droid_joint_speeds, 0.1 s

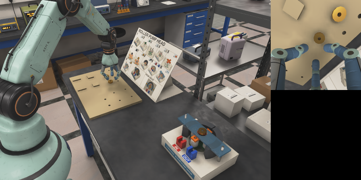R joints -19 39 90 -3 45 34, 517 176 70, 0 -1 -100, 97 -22 0, 38, tips 0 -27 147, 24 14 146, -24 13 147. Torso joints 302. Base. Camera -112 -650 691, 58 58 -58, 70 -72 -3

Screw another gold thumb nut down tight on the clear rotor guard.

[-0.07, 0.10, -0.10, -0.01, 0.00, 0.07, 0.73, 0.000, 0.000, 0.000, 0.000, 0.000, 0.000, 0.000, 0.000, 0.000, 0.000, 0.000, 0.000, 0.00]
